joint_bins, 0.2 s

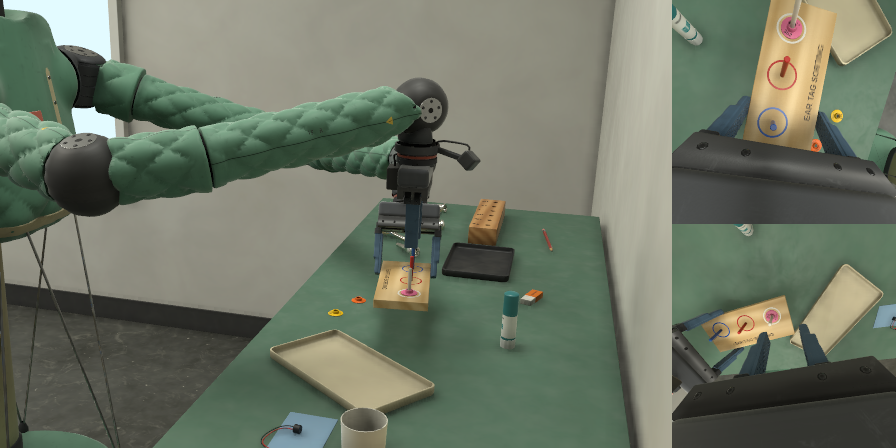R joints 84 29 -72 66 78 -101 29, 997 -225 1016, 0 0 -100, 9 -100 0, 42. L joints 73 17 -70 69 86 -72 -35, 963 -89 908, 7 -50 -87, -99 -14 0, 90. Torso joints 635. Camera 1203 -1436 1391, -26 92 -28, 96 27 2

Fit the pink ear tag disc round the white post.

134 132 125 122 132 128 119 97 129 123 124 136 114 135 166 143 125
